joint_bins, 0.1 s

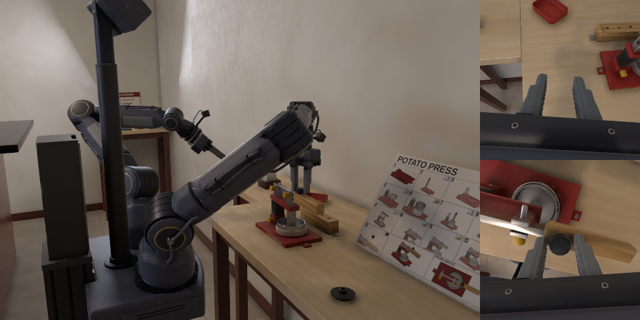R joints 13 46 63 80 -54 94 -148, 494 -87 172, 1 0 -100, 34 -94 0, 33. L joints -51 -36 -37 132 -57 39 -157, 384 267 218, 75 -16 -64, -21 -98 0, 31. Torso joints 520. Base. Camera -160 -1110 500, 40 90 -20, 91 -41 -2

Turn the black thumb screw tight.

128 128 128 127 128 128 126 1 128 128 128 128 128 128 128 73 128 128 128 128
